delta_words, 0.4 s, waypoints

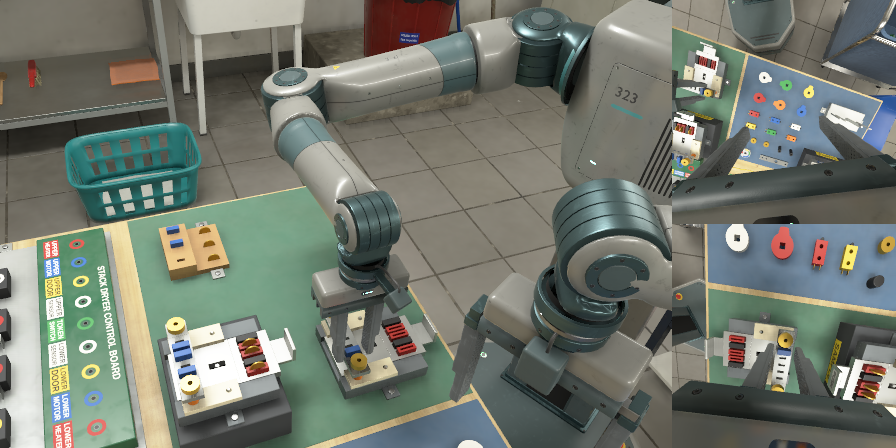R 68 770 588, 0 100 0, -93 0 -36, 38. L 214 551 327, 0 100 0, 74 0 -67, 128. Base. Camera 845, 4 66 75, 100 -5 0

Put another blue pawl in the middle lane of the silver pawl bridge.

R left 1 up 16 tipaway 0 close 1 L right 0 B500500500
